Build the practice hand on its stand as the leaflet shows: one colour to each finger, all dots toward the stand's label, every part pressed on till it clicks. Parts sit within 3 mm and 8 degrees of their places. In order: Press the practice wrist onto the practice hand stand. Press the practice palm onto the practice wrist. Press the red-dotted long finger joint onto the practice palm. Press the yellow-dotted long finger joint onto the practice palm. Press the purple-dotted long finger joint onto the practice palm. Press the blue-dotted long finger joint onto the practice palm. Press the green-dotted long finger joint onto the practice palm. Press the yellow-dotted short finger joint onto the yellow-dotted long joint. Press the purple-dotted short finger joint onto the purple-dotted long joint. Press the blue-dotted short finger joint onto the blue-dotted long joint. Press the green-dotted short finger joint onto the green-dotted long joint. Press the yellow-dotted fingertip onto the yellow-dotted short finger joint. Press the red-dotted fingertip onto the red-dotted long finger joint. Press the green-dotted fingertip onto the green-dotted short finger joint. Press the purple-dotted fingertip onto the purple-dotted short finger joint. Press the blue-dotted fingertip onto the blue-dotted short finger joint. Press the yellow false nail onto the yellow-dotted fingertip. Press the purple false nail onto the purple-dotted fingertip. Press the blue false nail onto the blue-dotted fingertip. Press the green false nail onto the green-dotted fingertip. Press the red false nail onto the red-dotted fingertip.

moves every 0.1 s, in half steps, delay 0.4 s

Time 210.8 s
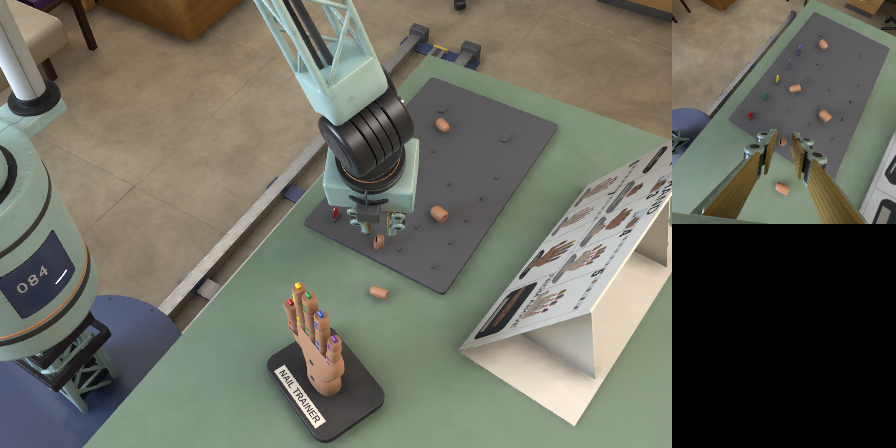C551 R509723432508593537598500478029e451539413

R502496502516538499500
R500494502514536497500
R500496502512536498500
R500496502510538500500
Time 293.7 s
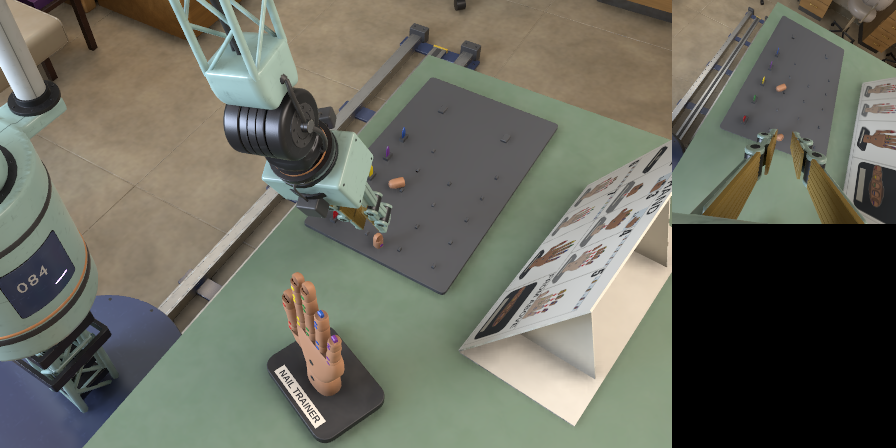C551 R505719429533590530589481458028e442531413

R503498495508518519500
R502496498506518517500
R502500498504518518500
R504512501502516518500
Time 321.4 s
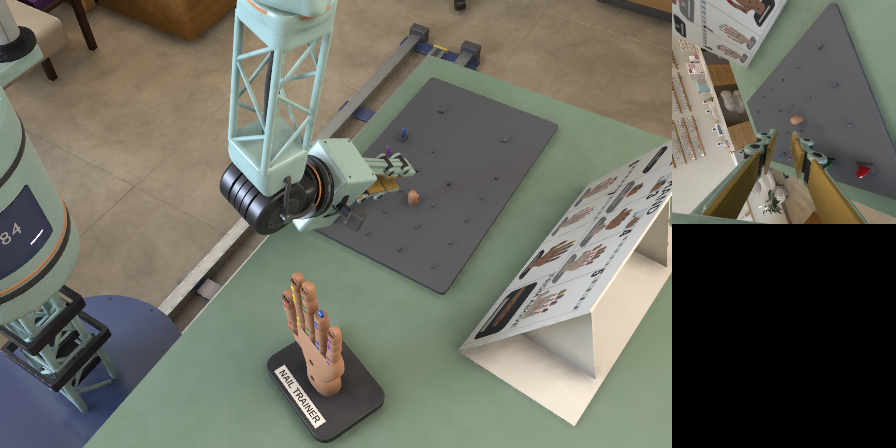C551 R516723455554560559437575480029e483555402

R503498504473472489500
R503500504473472489500
R503498504473472489500
R503498504473472489500
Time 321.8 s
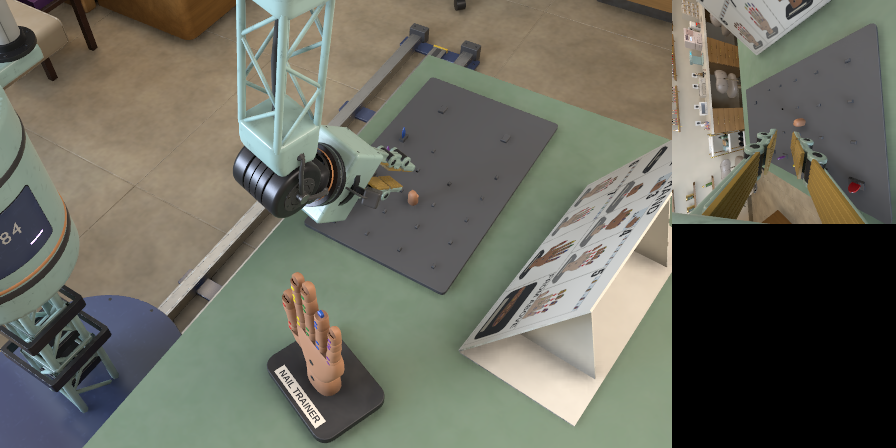C551 R517722456548566557451575455029e480548406

R503498504473472489500
R503500504475472489500
R503498504475472489500
R503498504475470489500
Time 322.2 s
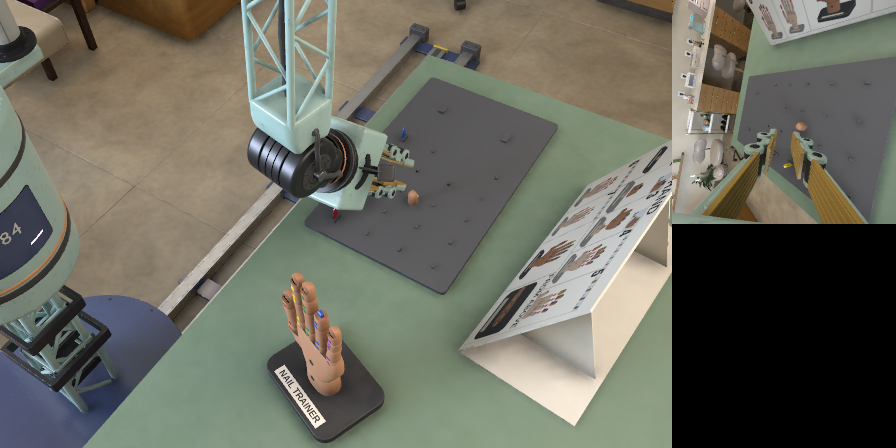C551 R517722457543572554469568433029e478543412

R503500504474470491500
R503500504474470491500
R503498505476470491500
R503498504476470491500
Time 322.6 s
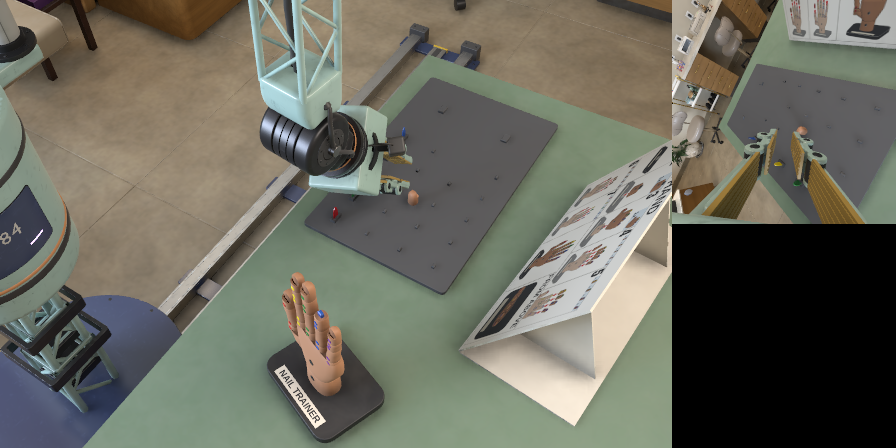C551 R518722457538578550491557418029e476538417

R503500504476470491500
R501500504476470491500
R503500504476470493500
R503500504476468493500
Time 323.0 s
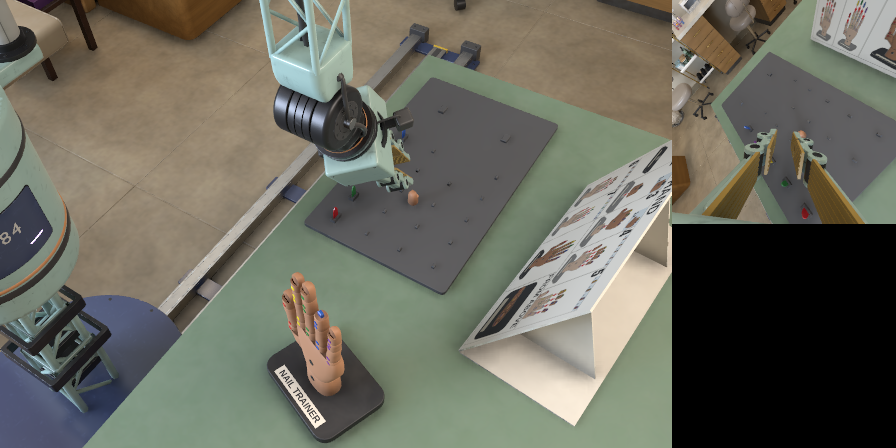C551 R519722458534583544513542410029e474534423

R503500504476468493500
R503500504478468492500
R503498504478468494500
R503500504476468495500
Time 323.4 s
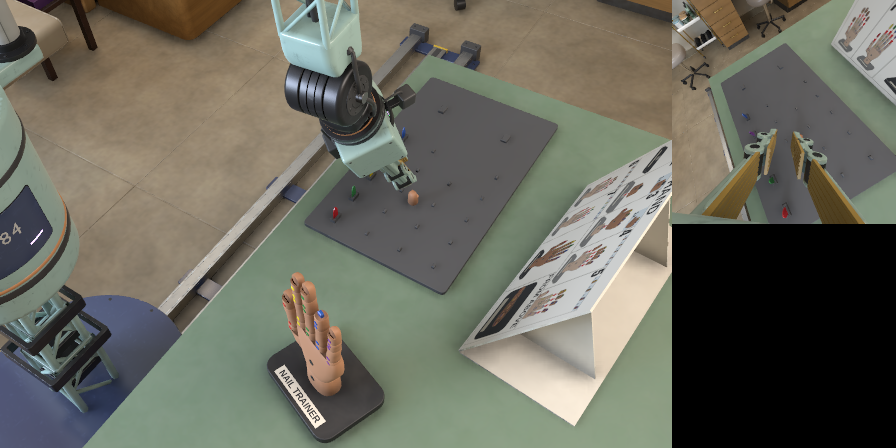C551 R519722459530588537537525410029e473531429

R502500502476468495500
R502500502476468495500
R503500504477468497500
R503500504477468497500
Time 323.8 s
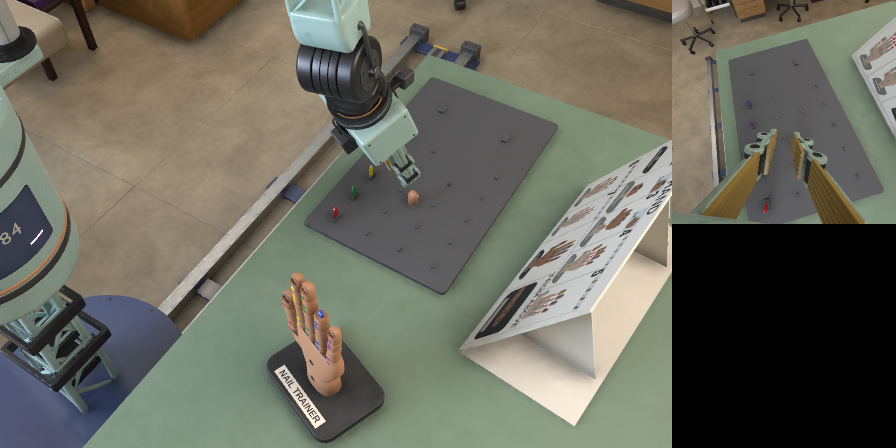C551 R520722459527592530558509419029e471529435

R505500503477468497500
R502500502479468496500
R502500502479468496500
R502502502477466499500
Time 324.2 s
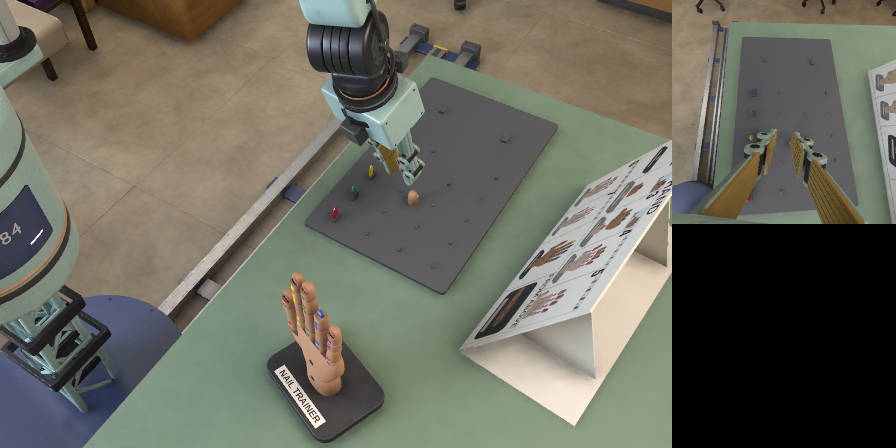C551 R520722460524595521576496435029e470528441

R503500504477466499500
R505500503477466499500
R504500501477468499500
R504502501480472500500
